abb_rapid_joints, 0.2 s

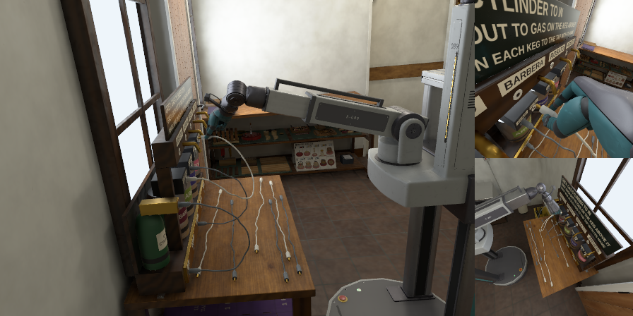R joints -3 106 126 -35 -77 94, 755 -66 423, 47 7 -88, 14 -99 0, 0, tips 20 35 122, 16 60 122, 7 33 70, -8 29 64, -17 31 56. Torso joints 686. Base. Camera 620 1231 798, 2 -94 -34, -100 1 -8
MoveAbsJ [-2.8,105.9,125.6,-35.3,-76.9,93.5], vmax, fine, tool0;
g_MoveTo 0.0;
Set_thumb [20.0,35.4,121.7];
Set_index [16.0,60.2,121.8];
Set_middle [6.8,32.7,70.1];
Set_ring [-7.8,28.7,64.2];
Set_little [-16.9,30.6,56.4];
Set_torso [685.9];
Set_base [0.0,0.0,0.0];

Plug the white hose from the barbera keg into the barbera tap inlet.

MoveAbsJ [-2.7,105.5,146.5,-35.5,-76.2,93.9], vmax, fine, tool0;
Set_thumb [21.0,52.5,114.7];
Set_index [18.0,44.2,116.8];
Set_middle [6.8,32.7,69.9];
Set_ring [-8.7,28.2,63.0];
Set_little [-16.3,30.6,57.2];
Set_base [0.1,0.0,0.0];
